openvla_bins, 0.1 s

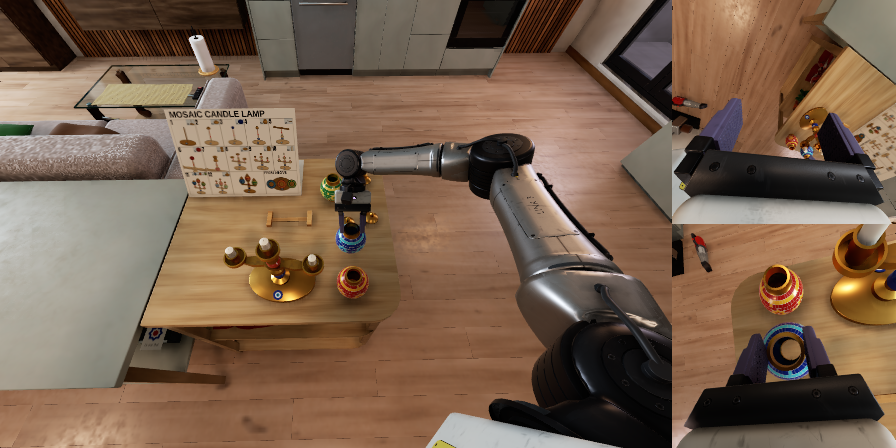R 44 11 706, 0 98 22, -100 0 0, 45. L -405 235 216, 0 54 84, -35 -79 50, 94. Base. Camera 753, 0 -54 -84

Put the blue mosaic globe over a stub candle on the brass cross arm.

115 122 117 128 134 137 94 128 128 128 128 128 128 255 128 128 128
